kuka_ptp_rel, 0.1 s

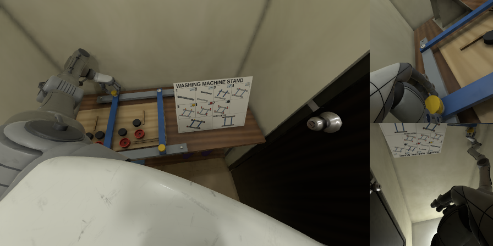R joints -59 13 -18 94 -10 101 -120, 80 -290 192, 44 -35 82, 52 85 9, 104, tips 9 -10 133, 25 112 135, 7 113 135, -11 113 131. L joints 30 59 -5 34 91 -84 -92, 522 709 81, 0 1 -100, -61 79 1, 29, tips 15 -27 134, 26 -72 135, 7 -73 135, -12 -47 60. Torso joints 854. Base. Camera 114 28 718, 49 20 -85, 38 -93 0

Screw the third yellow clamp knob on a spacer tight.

L: PTP_REL {A1 -0.37, A2 0.04, A3 0.21, A4 0.50, A5 0.08, A6 0.32, A7 0.79}
L: GRIP(29.9)
